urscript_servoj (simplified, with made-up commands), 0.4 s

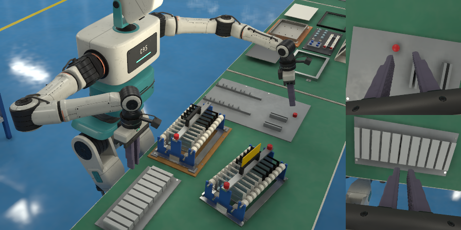R joints 125 81 -114 125 -80 96 -137, 340 -356 174, 0 0 -100, 0 -100 0, 15. L joints 86 43 -87 54 80 -73 29, 661 419 96, 28 8 -96, 29 -96 0, 37. Torso joints 350. Base. Camera 937 -1163 1116, -39 70 -60, 86 51 3
right: servoj([2.1774, 1.4174, -1.9905, 2.1793, -1.3955, 1.6683, -2.3913])
right: rq_move(225)
left: servoj([1.4989, 0.7435, -1.5196, 0.9383, 1.3877, -1.2817, 0.5148])
left: rq_move(181)
set_torso([0.350])
set_base([0.000, 0.000, 0.0000])

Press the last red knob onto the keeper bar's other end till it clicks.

right: servoj([2.1773, 1.4181, -1.9909, 2.1791, -1.3953, 1.6683, -2.3924])
left: servoj([1.4198, 0.6326, -1.4924, 0.6569, 1.3965, -1.1832, 0.3609])
set_base([0.000, 0.000, 0.0001])
